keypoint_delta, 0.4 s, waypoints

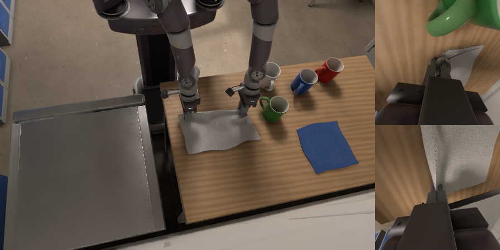R 67 930 434, 4 98 -22, 21 -22 -95, 6. L 299 934 465, -1 96 -27, 12 -27 -96, 14. Camera 987, 7 92 39, 100 -7 0

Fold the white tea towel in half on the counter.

R500500500500499496498501504 L499500503500501508501497492
